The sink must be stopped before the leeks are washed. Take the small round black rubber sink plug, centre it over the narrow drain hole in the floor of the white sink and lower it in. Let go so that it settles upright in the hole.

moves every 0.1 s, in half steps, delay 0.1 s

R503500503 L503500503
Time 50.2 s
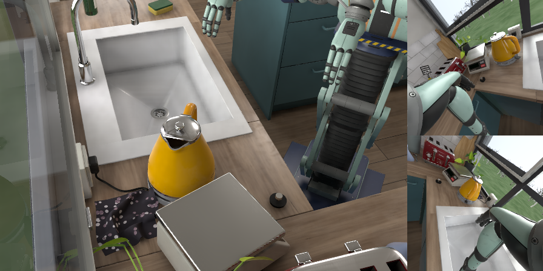C545 R519685566501600501455501411096t515488623i521606624m504606625r487607622e535690650 L595676499500600499545501589096t515512623i521394624m504394625r487393622e682621487

R503510503497498503500t500503501i500497501m500496500r500496500 L501498503
R502526505491496505500t500507501i500493501m500493500r500493500 L501498503
R504550500484494506500t500510501i500490501m500490500r500491500
R506570492481492507500t500510500i500490500m500490500r500490500
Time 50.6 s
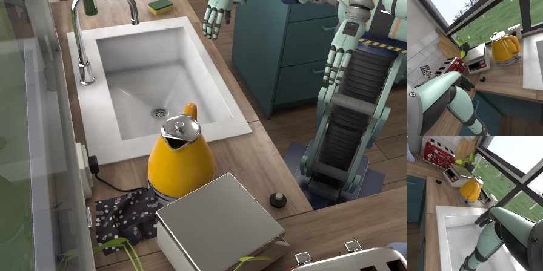C545 R519689565498600497456496410092t515493624i521599626m504601625r488601622e537694651 L595676499500600500545501589096t515512623i521394624m504394625r487393622e682621487

R512580470483490508500t500510500i500491500m500490500r500490500
R518576447485488509500t500510500i500490500m500490500r500489500
R526562424489486506500t500506500i500496500m500495500r500495500
R531548409489486504500t500505500i500496500m500495500r500495500
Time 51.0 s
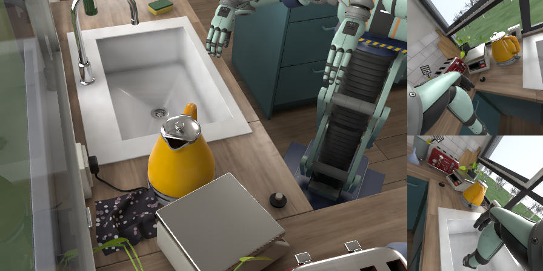C545 R522706554494599484465483408065t515507624i521586626m504587625r488587622e546708653 L595676499500600499545501589096t515512623i521394624m504394625r487393622e682621487

R532528402493488501500t500505500m500499500
R531516404497488501500t501515499i500492499m500496499
R527506418500488500500t500501500i500499500m500498500
R519502445i500501500
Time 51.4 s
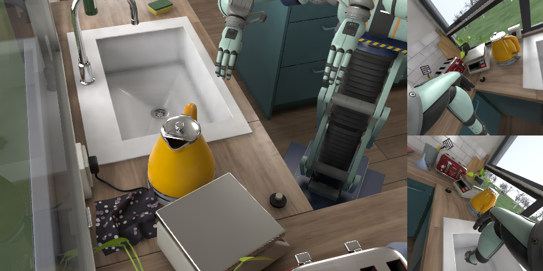C545 R528711536495598482473481406051t516517624i521581625m504584625r488584622e538701648 L595676499500600499545501589096t515512623i521394624m504394625r487393622e682621487

R513498466498496499500
R510498478498496499500t500497500e466428473
R508498482500496500500e470446469
R506500483e477474459
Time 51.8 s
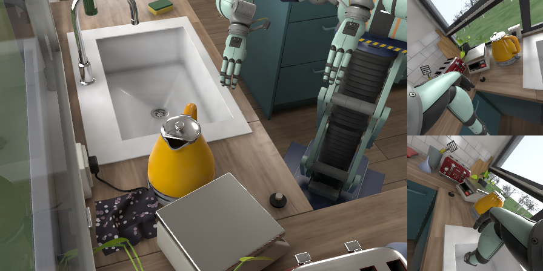C545 R531712527496598482476482405058t515511624i521583625m504583625r488584622e529686641 L595676499500600499545501589096t515512623i521394624m504394625r487393622e682621487

R505500480500498500500e482496454
R509500460500496500500e488552422
R519500436501492498500e495600381
R530502415503488499500
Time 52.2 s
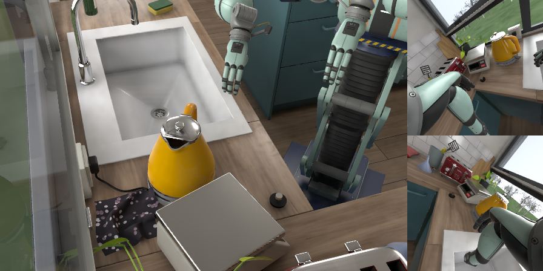C545 R533712519496598483478482404058t515510624i521583625m504583625r488584622e527685635 L595676499500600499545501589096t515512623i521394624m504394625r487393622e682621487

R534502403504488500500
R534500397504488500500
R536498393505486498500
R536498393505486498500
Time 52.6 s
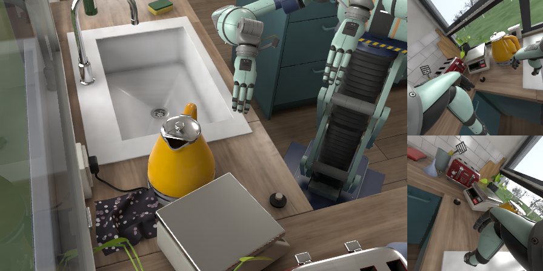C545 R539713498498599487487487402058t515510624i521583625m504583625r488584622e528701608 L595676499500600500545501589096t515512623i521394624m504394625r487393622e682621487

R532500396507488499500
R533502394506488501500
R533502394506488501500
R533506394504488500500
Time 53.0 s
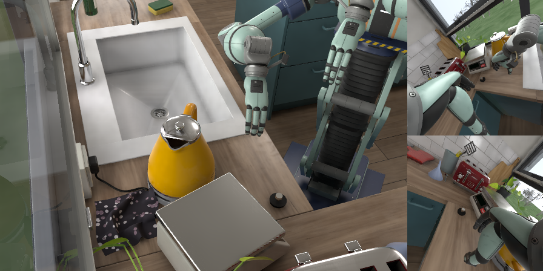C545 R546714476500600493497493400058t515510624i521583625m504583625r488584622e533703581 L595676499500600499545501589096t515512623i521394624m504394625r487393622e682621487

R532508396504488500500
R532514398504488500500
R532518398504486500500
R532526402503488499500
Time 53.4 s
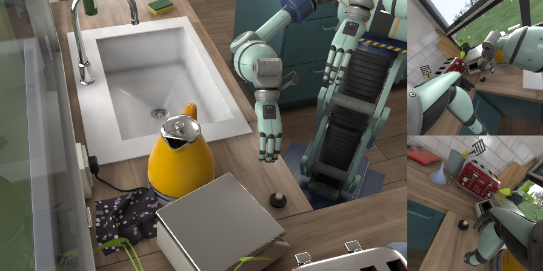C545 R553716453500600498506498400058t515510624i521584625m504583625r488584622e543698559 L595676499500600499545501589096t515512623i521394624m504394625r487393622e682621487

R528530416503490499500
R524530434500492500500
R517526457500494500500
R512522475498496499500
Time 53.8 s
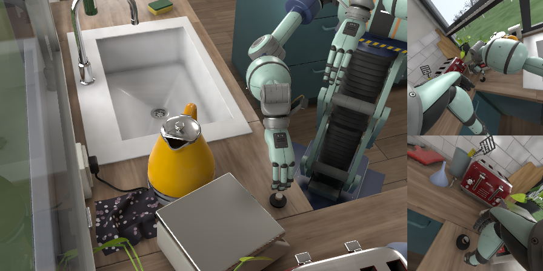C545 R559722436500600501514501401058t515510624i521584625m504583625r488584622e556691542 L595676499500600500545501589096t515512623i521394624m504394625r487393622e682621487

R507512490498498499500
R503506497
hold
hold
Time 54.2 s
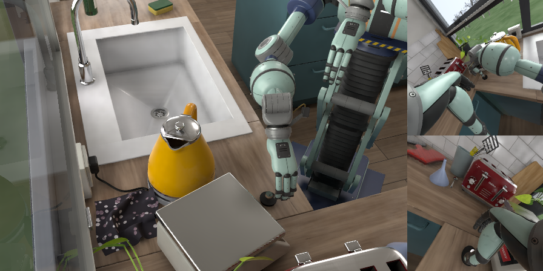C545 R560725432500600501516501401058t515510624i521584625m504583625r488584622e561688538 L595676499500600499545501589096t515512623i521394624m504394625r487393622e682621487

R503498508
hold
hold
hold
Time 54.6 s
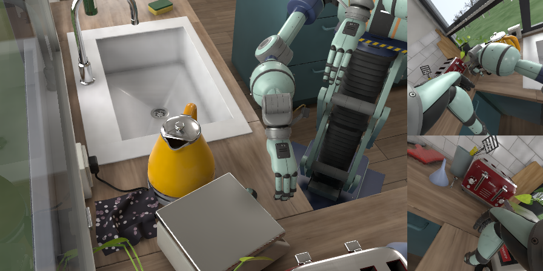C545 R560725432500600500516500401058t515510624i521584625m504583625r488584622e561688538 L595676499500600500545501589096t515512623i521394624m504394625r487393622e682621487

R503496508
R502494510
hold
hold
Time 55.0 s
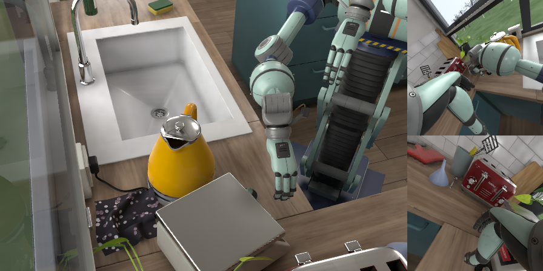C545 R560724432500600500516500401058t515510624i521584625m504583625r488584622e561689538 L595676499500600500545501589096t515512623i521394624m504394625r487393622e682621487

hold
R500498509498494504500
R495498511496490505500
R488498512494484508500
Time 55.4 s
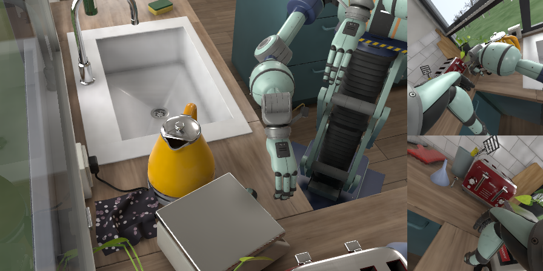C545 R559725433499600500518500402058t515510624i521584625m504583625r488584622e561689539 L595676499500600500545501589096t515512623i521394624m504394625r487393622e682621487

R483498514492478512500
R481498518491474514500
R478498519491472516500e497486497
R476498518491470516500
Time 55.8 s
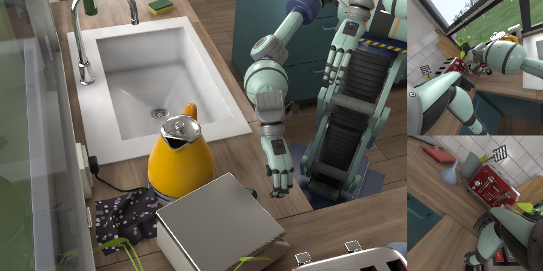C545 R554725434490599493536497407058t515510624i521584625m504583625r488584622e557690542 L595676499500600500545501589096t515512623i521394624m504394625r487393622e682621487

R475496517491470516500
R476498518491470516500
R478498519491470516500
R476498518491472516500
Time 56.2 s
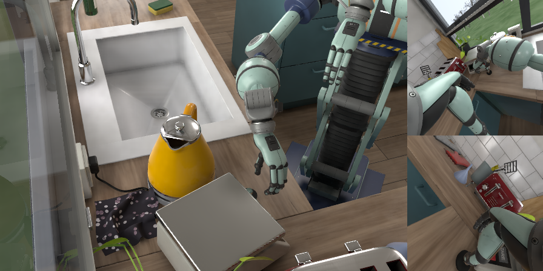C545 R549725436482597484554496416058t515510624i521584625m504583625r488584622e554690544 L595676499500600500545501589096t515512623i521394624m504394625r487393622e682621487

R477498516491472516500
R481500518493474515500
R484500517494476513500
R488498512494482508500
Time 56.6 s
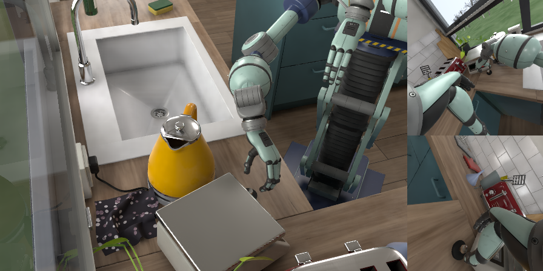C545 R543725438475593474570499429058t515510624i521584625m504583625r488584622e551691547 L595676499500600500545501589096t515512623i521394624m504394625r487393622e682621487

R491498509495488506500
R496498509
R500498509499498502500
hold
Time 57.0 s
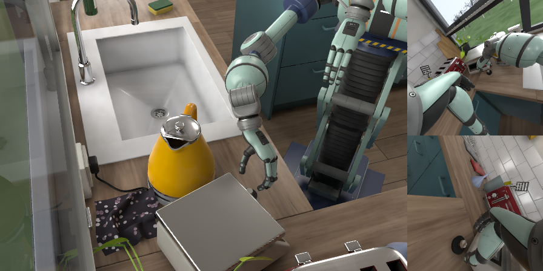C545 R541725438474592470575499434058t515510624i521584625m504583625r488584622e550691548 L595676499500600500545501589096t515512623i521394624m504394625r487393622e682621487

hold
R502496505499500502500
hold
R504498506t500502500i500498500m500498500r500498500
R502508505t500505500i500495500m500495500r500495500
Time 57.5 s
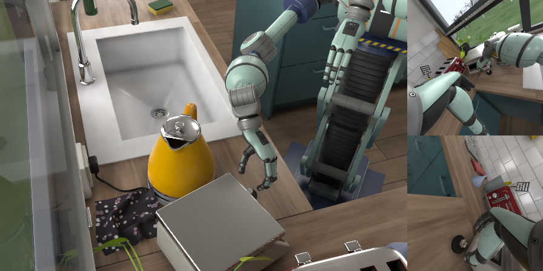C545 R541725438473591469576500435058t515510624i521583625m504583625r488584622e550691548 L595676499500600500545501589096t515512623i521394624m504394625r487393622e682621487

R500520504t500509500i500492500m500492500r500492500
R499530502t500511500i500490500m500490500r500490500
R499534502t500511500i500489500m500489500r500489500
R499532502t500510500i500489500m500489500r500489500
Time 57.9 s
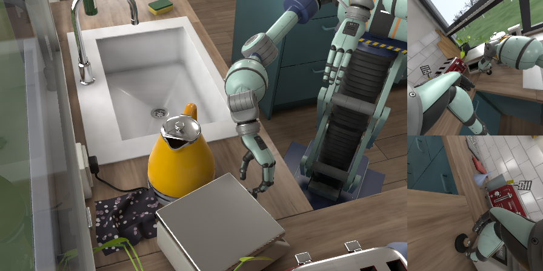C545 R540731438473591469576500435038t515521624i521573625m504573625r488574622e551692547 L595676499500600500545501589096t515512623i521394624m504394625r487393622e682621487

R500524504t500510500i500489500m500489500r500489500
R502514505t500510500i500495500m500495500r500495500
R504506506t500504500i500495500m500495500r500495500
Rt500504500i500499500m500496500r500496500
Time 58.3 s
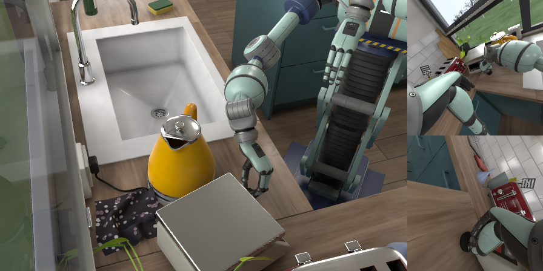C545 R540736437473591469576500435015t515532625i521562626m504562625r488563622e553694546 L595676499500600500545501589096t515512623i521394624m504394625r487393622e682621487

Rt500503498i500497499m500499499r500494500
Rt501508497i500496498m500499498
Rt501511496i500494498m500498498
Rm500497499
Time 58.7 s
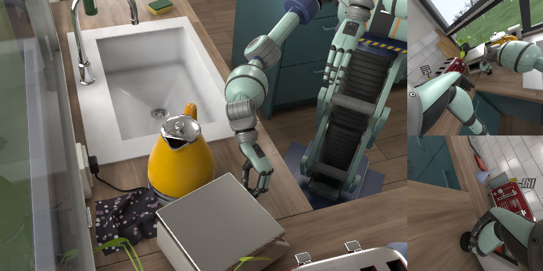C545 R540736437473591469576500435013t515533624i521561625m504561625r488557622e553694546 L595676499500600500545501589096t515512623i521394624m504394625r487393622e682621487

hold
hold
hold
R505496513
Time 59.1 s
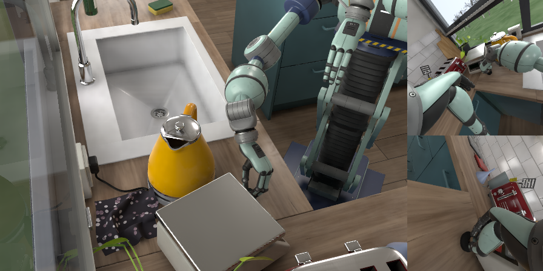C545 R540736437473591469576500435012t515534624i521561625m504561625r488556622e553694546 L595676499500600500545501589096t515512623i521394624m504394625r487393622e682621487

R509496519
R512496527
R516494536
R520496542
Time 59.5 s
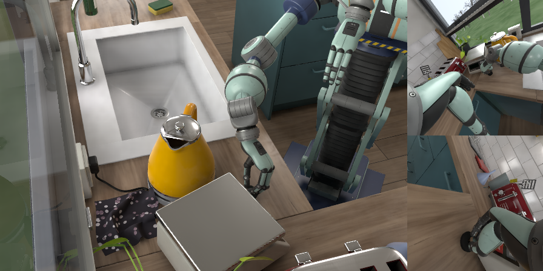C545 R541736440473591469576500435012t515534624i521561625m504561625r488556622e551696549 L595676499500600500545501589096t515512623i521394624m504394625r487393622e682621487

R520496542
R516498536
R513500528e498502504
R510500520
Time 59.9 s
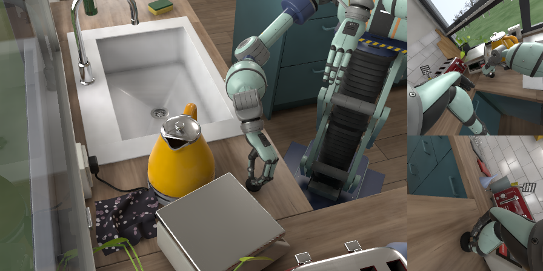C545 R545736448473591469576500435012t515534624i521561625m504561625r488556622e546702558 L595676499500600500545501589096t515512623i521394624m504394625r487393622e682621487

R507500514
hold
hold
hold
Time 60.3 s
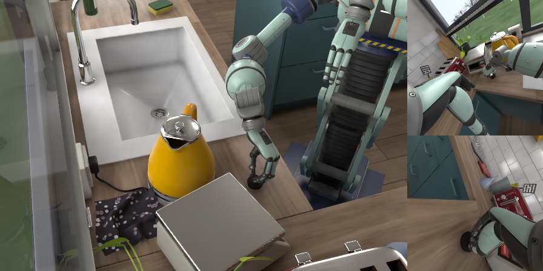C545 R546736449474591469576500435012t515534623i521561625m504561625r488556622e545703560 L595676499500600500545501589096t515512623i521394624m504394625r487393622e682621487

R503498503t500504499i500497499m500498499
Rt500501500i500500501m500499500
Rt500499500i500501500m500501500r500501500
hold
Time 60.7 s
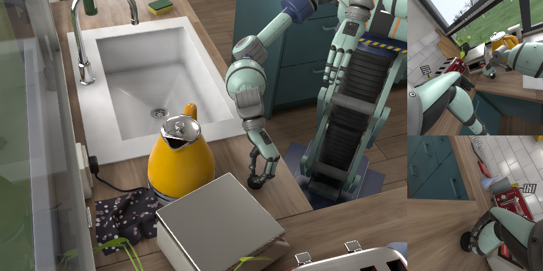C545 R546736449474591469576500435014t515533624i521562626m504562625r488557622e545703560 L595676499500600500545501589096t515512623i521394624m504394625r487393622e682621487

Rt500499500i500501500m500502500r500502500
Ri500502500m500502500r500502500
Rt500495500i500505500m500506500r500505500
Rt500490500i500508500m500508500r500510500
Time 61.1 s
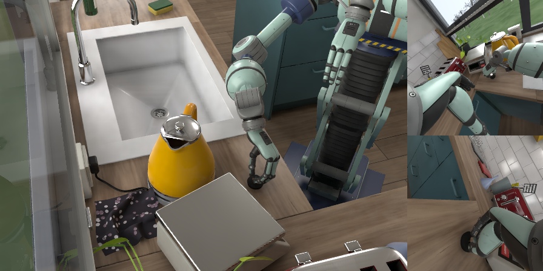C545 R546736449474591469576500435017t515531624i521564626m504564625r488559622e545703560 L595676499500600500545501589096t515512623i521394624m504394625r487393622e682621487

Rt500488500i500510500m500510500r500512500
Rt500488500i500511500m500511500r500514500
Rt500488500i500511500m500511500r500515500
Ri500509500m500508500r500512500
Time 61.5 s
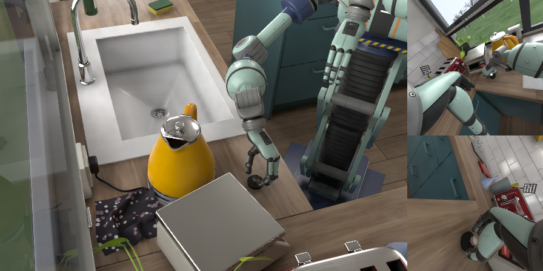C545 R546736449474591469576500435044t515517624i521576626m504577625r488574622e545703559 L595676499500600500545501589096t515512623i521394624m504394625r487393622e682621487

Rt500495500
hold
hold
hold
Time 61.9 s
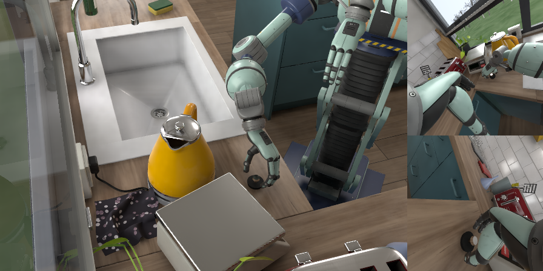C545 R546736449474591469576500435057t515511624i521583626m504583625r488584622e545703559 L595676499500600500545501589096t515512623i521394624m504394625r487393622e682621487

R501496503501502498500
R501492503504506495500
R501486503507512490500
R501480503509518486500
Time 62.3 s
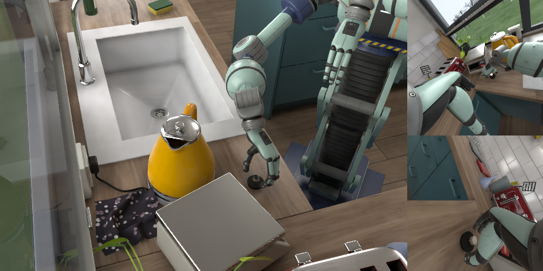C545 R546735449475593472574500433058t515511624i521583626m504583625r488584622e545702559 L595676499500600500545501589096t515512623i521394624m504394625r487393622e682621487

R501476503512522484500
R501474503515524481500
R499472502516524479500
R500474500515526478500
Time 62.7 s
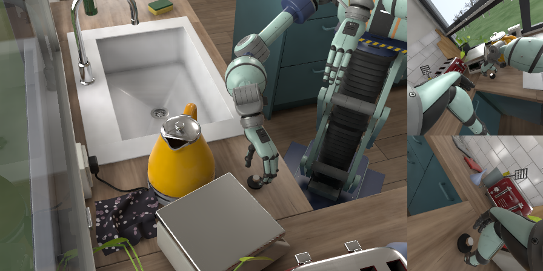C545 R545731449484597485562498421058t515511624i521583626m504583625r488584622e546699556 L595676499500600500545501589096t515512623i521394624m504394625r487393622e682621487

R502474501514524480500
R500478504513522482500
R500482504510518487500
R500486504507514490500
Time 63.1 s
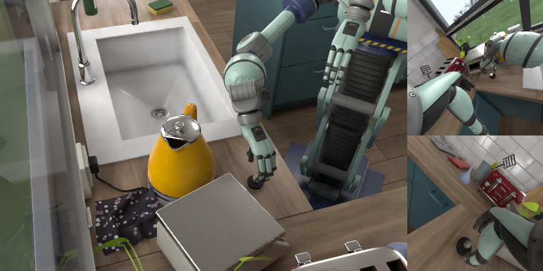C545 R545727449496600496548499412058t515511624i521583626m504583625r488584622e548694552 L595676499500600500545501589096t515512623i521394624m504394625r487393622e682621487

R503488503505508494500
R502494505503504495500
R503496503501502498500
hold
